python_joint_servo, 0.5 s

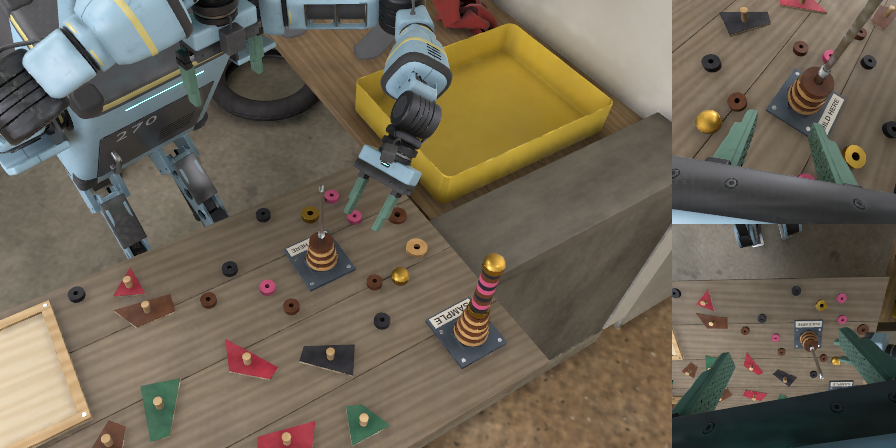R joints 161 8 -79 85 -50 107 -93, 365 18 374, 0 0 -100, 0 100 0, 110. L joints 126 53 -98 99 123 -50 134, 554 154 99, 11 -69 -72, -99 -16 0, 54. Torso joints 355. Base. Camera 1081 -412 1033, -46 43 -78, 67 74 1
right.servo_j([2.801, 0.142, -1.382, 1.486, -0.880, 1.860, -1.625])
right.gripper.move(0.110)
left.servo_j([2.194, 0.918, -1.719, 1.735, 2.143, -0.881, 2.330])
left.gripper.move(0.054)
torso.move(0.355)
base.move(0.000, 0.000, 0.000)

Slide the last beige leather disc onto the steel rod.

right.servo_j([2.800, 0.143, -1.383, 1.488, -0.881, 1.859, -1.624])
left.servo_j([2.101, 0.878, -1.659, 1.343, 2.283, -1.081, 1.988])
